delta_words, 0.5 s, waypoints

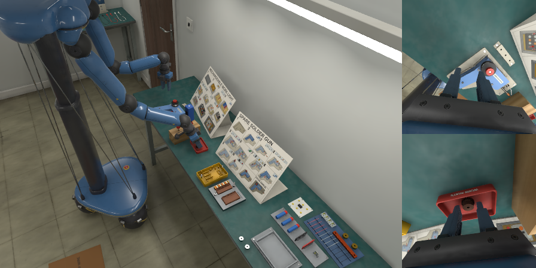R -2 1260 1272, 37 92 14, -35 0 94, 34. L -227 1132 1686, 0 100 0, 91 0 -42, 36. Base. Camera 1289, 1 68 73, 100 -1 0

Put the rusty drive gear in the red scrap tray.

R right 1 up 15 away 1 tipaway 0 open 1 L right 0 tipaway 0 B500500500
